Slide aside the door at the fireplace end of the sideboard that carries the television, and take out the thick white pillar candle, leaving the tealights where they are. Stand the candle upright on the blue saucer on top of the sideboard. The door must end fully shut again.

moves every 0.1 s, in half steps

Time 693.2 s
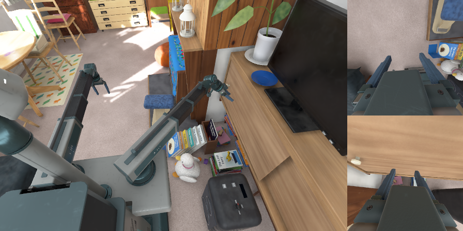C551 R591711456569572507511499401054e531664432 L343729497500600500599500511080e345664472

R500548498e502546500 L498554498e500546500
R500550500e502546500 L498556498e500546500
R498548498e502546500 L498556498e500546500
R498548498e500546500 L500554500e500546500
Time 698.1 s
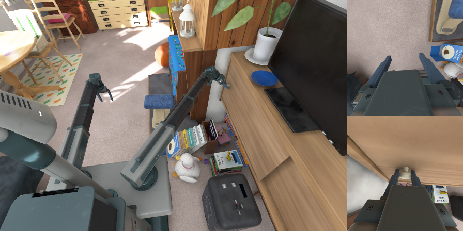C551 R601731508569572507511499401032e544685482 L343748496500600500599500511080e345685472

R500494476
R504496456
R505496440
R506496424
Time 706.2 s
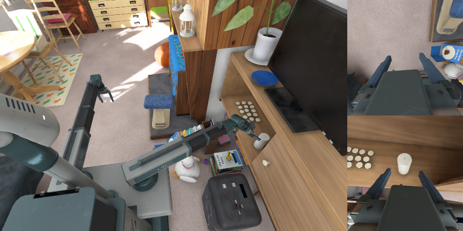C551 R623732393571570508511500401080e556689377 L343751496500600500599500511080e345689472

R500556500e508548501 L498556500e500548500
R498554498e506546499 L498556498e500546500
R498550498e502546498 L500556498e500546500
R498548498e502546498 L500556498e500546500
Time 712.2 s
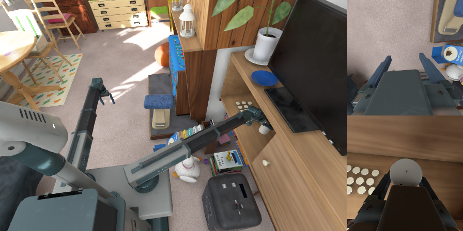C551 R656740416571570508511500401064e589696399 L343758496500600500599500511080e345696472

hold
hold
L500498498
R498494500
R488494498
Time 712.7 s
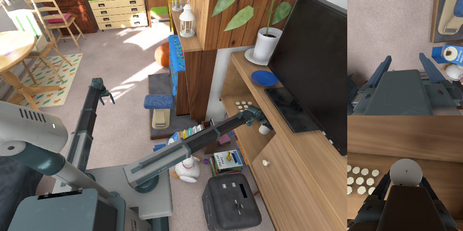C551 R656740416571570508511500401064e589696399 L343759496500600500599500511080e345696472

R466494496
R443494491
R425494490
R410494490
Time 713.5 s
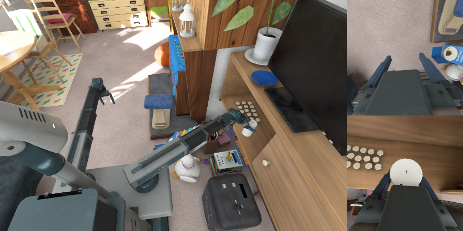C551 R622740412571570508511500401064e559696394 L343759496500600500599500511080e345696472

R413496488
R423496490
R432496492
R443496491
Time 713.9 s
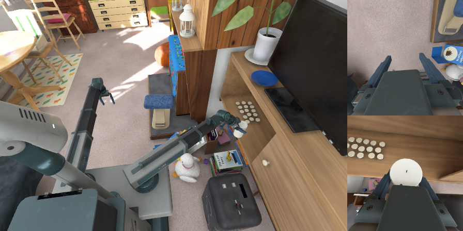C551 R608740410571570508511500401064e543696391 L343759496500600500599500511080e345696472

R450496493
R467496494
R484496497
hold
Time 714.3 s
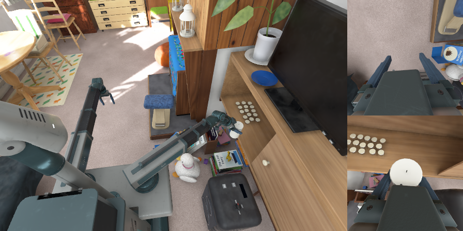C551 R601740409571570508511500401064e536696389 L343759496500600500599500511080e345696472

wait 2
R498492498 L498494500
R498486498 L498488500
R498478500e498484500 L498482498e500484500
R498472500e500478500 L500474498e500478498
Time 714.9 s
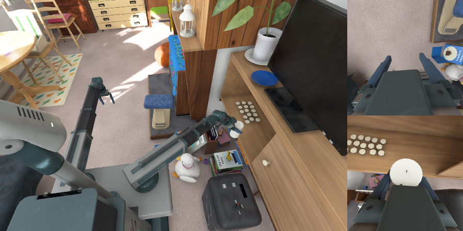C551 R601739409571570508511500401064e537694389 L343757496500600500599500511080e345694472

R498466498e500470500 L500468498e500470500
R498458498e500464498 L500460498e500464500
R498452498e498458498 L498454498e500458500
R498446500e498454500 L498448500e500454500
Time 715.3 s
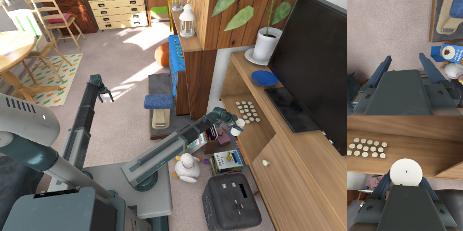C551 R601731409571570508511500401064e537687389 L343750496500600500599500511080e345687472

R498442500e496454499 L498444500e500454500
R498436500e492454499 L498436500e500454500
R498438498e494454497 L498438498e500454500
R498440498e496454497 L498438498e500454498
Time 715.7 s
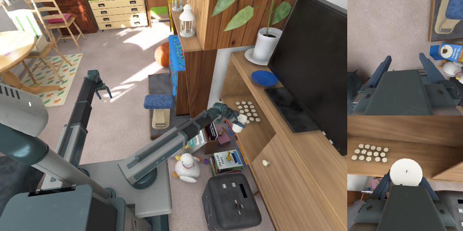C551 R601720409572569508511500401064e536677389 L343740497500600500599500511080e345677472

R498444498e500454498 L500440498e500454498
R498444498e498454498 L500438498e500454500
R498444498e500454498 L500438498e500454500
R498444498e498454498 L498438498e500454500
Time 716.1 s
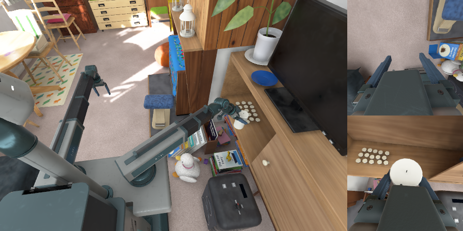C551 R601710409572569508511500401064e536667389 L343730496500600500599500511080e345667472

R498444498e498454498 L498440500e500454500
R498444498e498454498 L498440500e500454500
R498442498e498454498 L498438498e500454500
R498442498e498454498 L498438498e500454498
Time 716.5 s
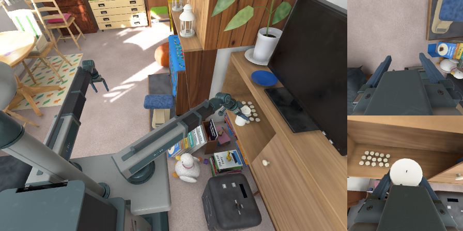C551 R601702409572569508511500401064e536657389 L343721497500600500599500511080e345657472

R498442498e498454498 L498438498e500454500
R498442498e498454500 L498438498e500454500
R498440498e498454500 L498436498e500454500
R498444498e498454500 L498438498e500454500
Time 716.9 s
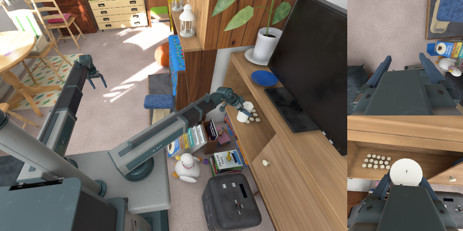C551 R601690409572569508511500401064e536647389 L343710496500600500599500511080e345647472

R498444500e500454500 L498438498e500454500
R498444498e498454500 L500438498e500454500
R498442498e498454498 L500438500e500454500
R498442498e498454498 L498438500e500454500
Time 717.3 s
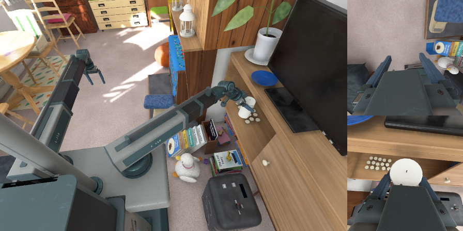C551 R601680409572569508511500401064e536637389 L343700497500600500599500511080e345637472

R498442498e498454498 L498438498e500454500
R498444498e498454498 L498438498e500454498
R498442498e498454498 L498436498e500454498
R498442498e498454498 L498438498e500454500
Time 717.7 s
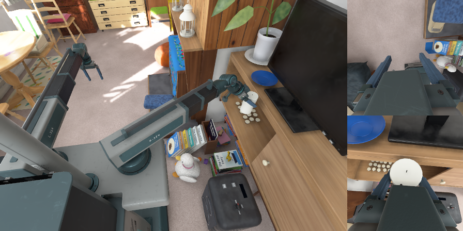C551 R601670409572569508511500401064e536627389 L343690497500600500599500511080e345627472

R496442497e496454497 L498436498e500454498
R496442497e498454500 L498438498e500454500
R498444498e498454500 L498438498e500454500
R498442498e498454500 L498438498e500454500
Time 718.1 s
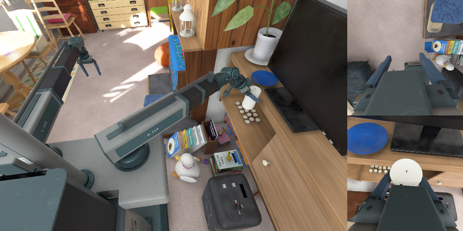C551 R601660409572569508511500401064e536617389 L343680497500600500599500511080e345617472

R498442498e498454498 L498438498e500454500
R498442498e498454498 L498438498e500454500
R498444498e500454500 L498440498e500454500
R498446498e500454498 L498442498e500454500
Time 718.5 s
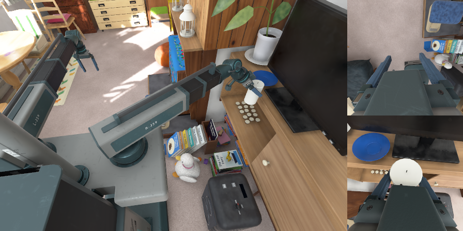C551 R601650409572569508511500401064e536607389 L343670497500600500599500511080e345607472

R496452497e502454498 L498446498e500454500
R498458498e504456499 L498454498e500456500
R498464498e502466498 L498464498e500466500
R498474498e500478498 L498476498e500478500
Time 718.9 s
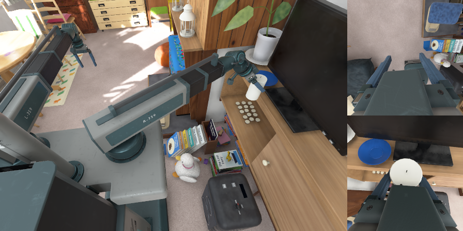C551 R601642409571570508511500401064e537598389 L343661497500600500599500511080e345598472

R496482497e500488498 L498484498e500488500
hold
hold
hold
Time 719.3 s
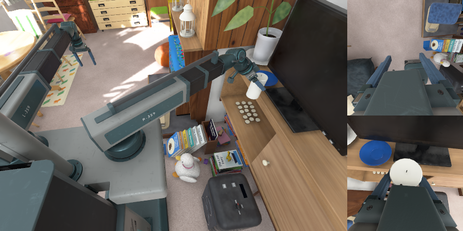C551 R601641409571570508511500401064e537596389 L343659497500600500599500511080e345596472

R509494518
R519494542
R529496564
R535496576
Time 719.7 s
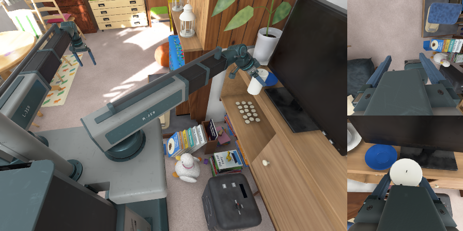C551 R606641419571570507511499401064e541596397 L343659497500600500599500511080e345596472

R541494587
R546494594
R547494588
R547494578 L498496498
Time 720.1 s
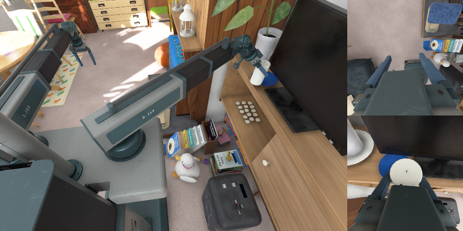C551 R616641438571570507511499401064e551596415 L343659497500600500599500511080e345596472

R548494562
R548494548
R548494529
R545494512
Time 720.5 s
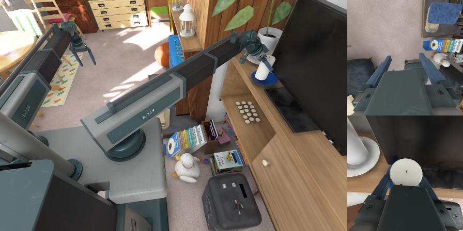C551 R626641448571570507511500401064e562596426 L343659497500600500599500511080e345596472

R534494502
R525494498
R513494498
hold
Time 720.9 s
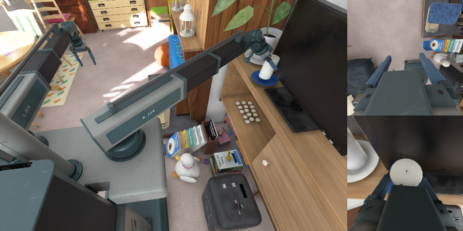C551 R631641448570571508511500401064e567596427 L343659497500600500599500511080e345596472

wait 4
R496494497
hold
hold
hold
R496498497 L498502498
R496512497e498518498 L498514498e500518500
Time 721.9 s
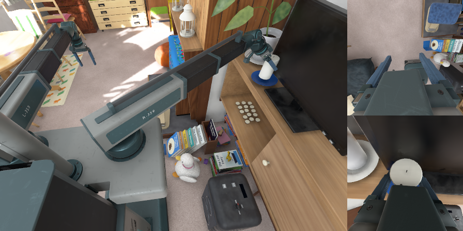C551 R631641448571570508511500401064e567596427 L343659497500600500599500511080e345596472

R496526497e500532498 L498530498e500532500
R498534498e500540500 L498536498e500540500
R498526498e500532500 L498530498e500532500
R498510498e502516500
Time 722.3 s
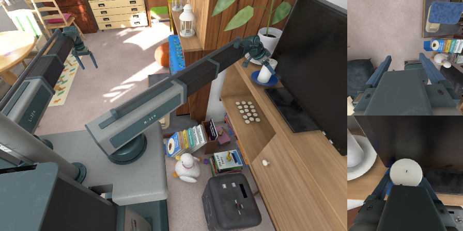C551 R631647448571570508511500401064e567603427 L343666497500600500599500511080e345603472

hold
hold
hold
R499502496500500502516
hold
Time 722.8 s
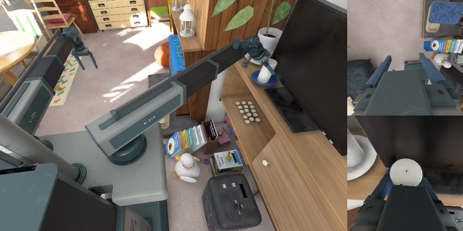C551 R631647448571570508511500401064e567603427 L343666496500600500599500511080e345603472

hold
hold
hold
hold
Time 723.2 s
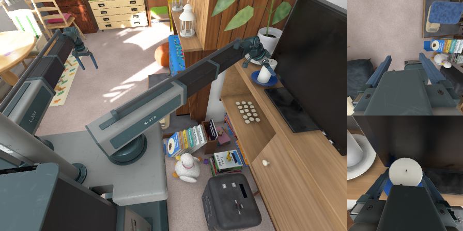C551 R631648448570571508511499401080e567604427 L343666496500600500599500511080e345604472

R494494497
R480496496
R462496495
R445496492
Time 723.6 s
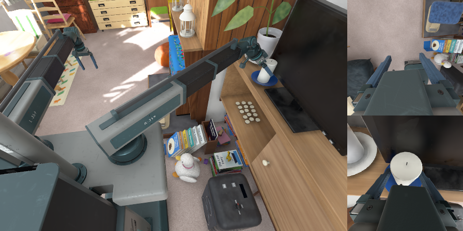C551 R626648447570571508511499401080e564603426 L343666496500600500599500511080e345603472

R429496489500500500474
R413496486
R405496476
R413496453
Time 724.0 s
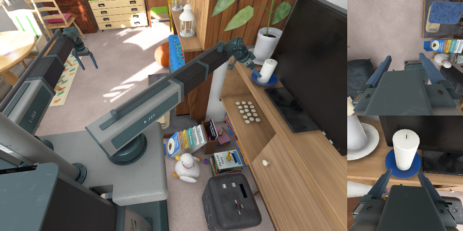C551 R608648444570571508511499401067e548603422 L343666496500600500599500511080e345603472

R429496430
R460498409
R484498397
R501498392
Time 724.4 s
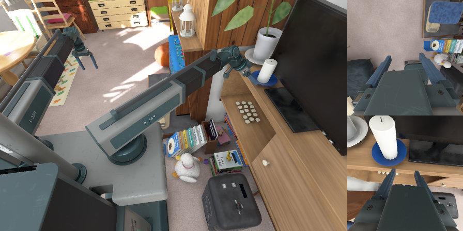C551 R601648425570571508511500401054e538603406 L343666496500600500599500511080e345603472

R506498391
R508498392
R508498392
R505498393500500500500
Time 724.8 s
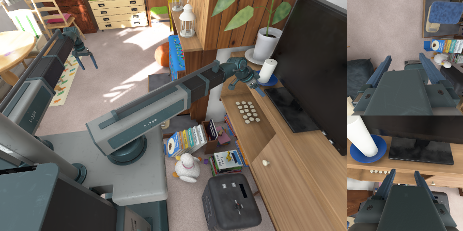C551 R603648405570571508512500401054e538603386 L343666496500600500599500511080e345603472

R506498391
R508498392
R508498392500500500500
R506498391
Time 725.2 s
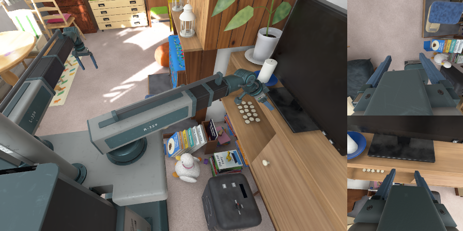C551 R605648380570571508512500401054e538603367 L343666496500600500599500511080e345603472

R506498391
R507498396
R506498399500502500500
R505500407
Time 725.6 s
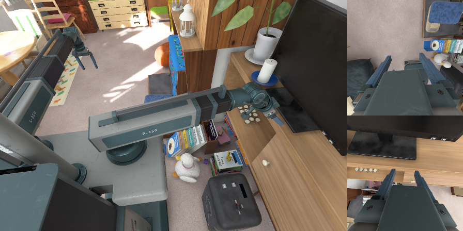C551 R607648359569572508511500401054e539603349 L343666496500600500599500511080e345603472

R505500418
R505498430500500500500
R503498438
R502498447
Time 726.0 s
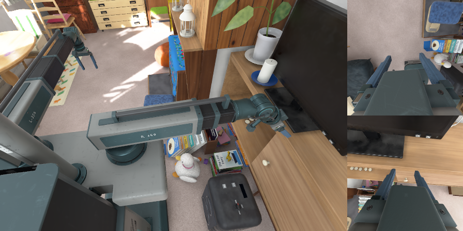C551 R608649345569572508512500401054e540603337 L343666496500600500599500511080e345603472

R502498458
R500498476
hold
hold
hold
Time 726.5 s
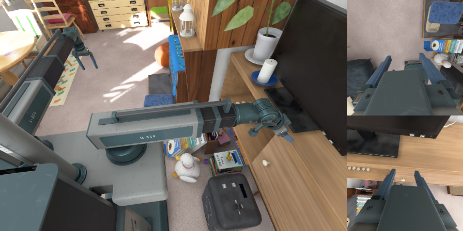C551 R608649341569572508511500401054e540603333 L343666496500600500599500511080e345603472

hold
hold
R500498500
hold
hold
R498498498500500500500
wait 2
R498502500 L498502500
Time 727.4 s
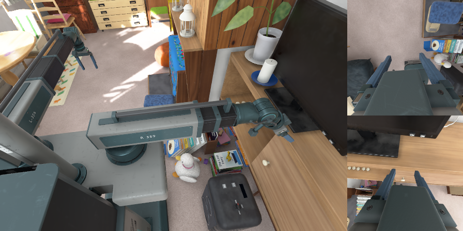C551 R608649341569572508511500401054e540603333 L343666496500600500599500511080e345603472

R498508500e500512502 L498510500e500512500
R498518498e500520500 L500518498e500520500
R500526498e500528500 L500526498e500528498
R500532498e500536500 L500532498e500536500
